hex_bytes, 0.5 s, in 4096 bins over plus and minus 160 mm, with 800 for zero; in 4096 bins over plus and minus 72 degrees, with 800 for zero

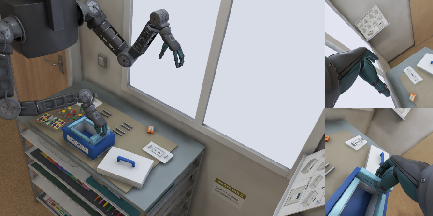R -218 1128 1221, -1 100 -1, 80 0 -59, 13, tips 15 33 124, 24 61 125, 7 60 125, -10 42 56. L 115 745 1380, 0 100 0, -77 0 63, 96, tips 15 12 123, 21 -106 124, 4 -106 125, -13 -107 122. Base. Camera 1270, 6 60 79, 99 -11 0

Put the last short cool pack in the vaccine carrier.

80380595A800800800FE7800800800800800800800800800800800800800800800800800800000800800800800800800800800800800800800800800800
